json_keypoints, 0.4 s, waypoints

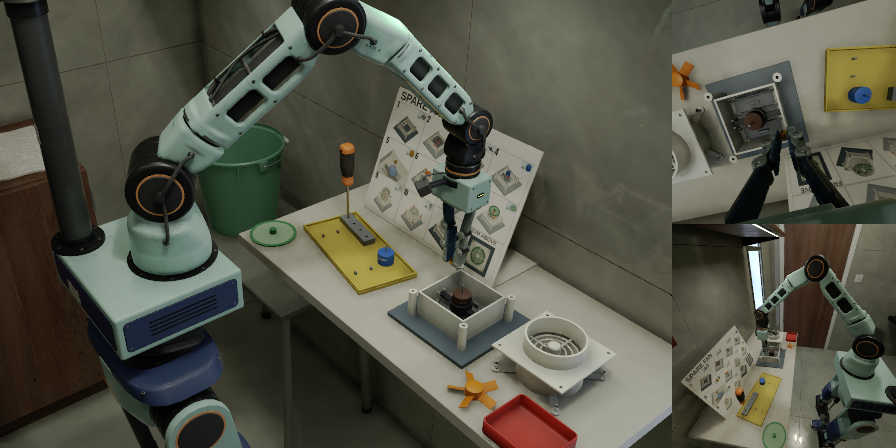R 532 -169 119, 0 0 -100, -3 100 0, 13. Base. Camera -381 -992 955, 51 67 -54, 80 -61 0
{"arm": {"points": [532.0, -169.2, 239.4, 532.3, -185.8, 119.4, 531.5, -152.8, 119.4]}, "base": [0.0, 0.0, 0.000]}

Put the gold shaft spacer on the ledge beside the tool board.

{"arm": {"points": [570.1, -87.8, 192.6, 570.8, -97.7, 72.6, 570.3, -77.7, 72.6]}, "base": [-0.2, 0.1, 0.000]}
